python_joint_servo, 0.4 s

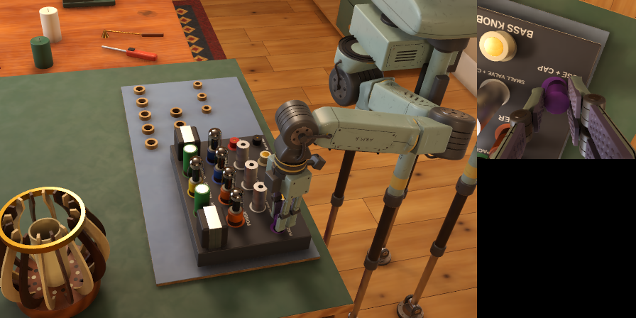R joints -102 104 75 101 73 101 161, 541 364 98, 0 -1 -100, -28 96 -1, 24. Torso joints 550. Base. Camera 881 1125 952, -22 -73 -65, -97 24 6
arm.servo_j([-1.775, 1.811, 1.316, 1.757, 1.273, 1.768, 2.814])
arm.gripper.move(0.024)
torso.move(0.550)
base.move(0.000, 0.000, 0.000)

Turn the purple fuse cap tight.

arm.servo_j([-1.776, 1.812, 1.316, 1.761, 1.279, 1.764, 2.806])
arm.gripper.move(0.039)
